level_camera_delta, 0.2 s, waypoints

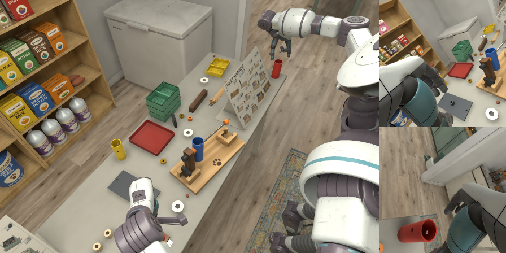R 516 941 1359, 4 94 -34, 97 4 24, 59, tips 21 3 153, 21 112 155, 9 54 93. L -170 756 340, -5 98 21, 33 21 -92, 47, tips 21 -24 153, 33 -91 155, 9 -92 155. Base. Camera 1907, -4 76 65, 100 6 0

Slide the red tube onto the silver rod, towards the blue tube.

R502503503501501495499t500500500i500500500m500500499 L501500499500500500501t500500500m500500500 B500500500
